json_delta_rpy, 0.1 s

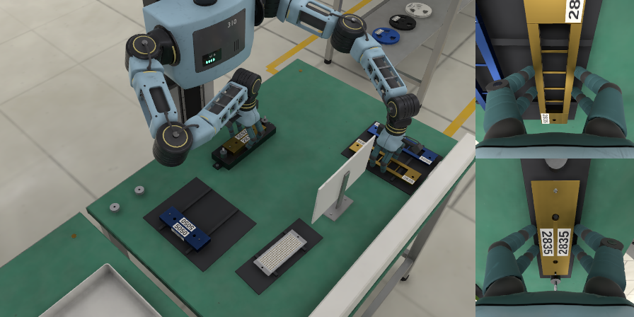R 260 -26 43, -1 0 -100, -99 -11 1, 53, tips 19 -34 131, 19 35 131, -19 35 131, -19 -34 131. L 608 246 23, 0 0 -100, 10 -99 0, 52, tips 19 34 130, 19 -35 131, -19 -35 131, -19 34 131. Base. Camera 1042 -748 1108, -50 45 -74, 66 75 0

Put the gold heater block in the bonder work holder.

{"right": {"position": {"x": -0.3, "y": 0.4, "z": -0.4}, "grip": 0.55, "index": {"index_x": 0.0, "index_y": -1.3, "index_z": 0.0}, "middle": {"middle_x": 0.0, "middle_y": -1.5, "middle_z": 0.0}, "ring": {"ring_x": 0.0, "ring_y": 1.2, "ring_z": 0.0}}, "left": {"grip": 0.34}}
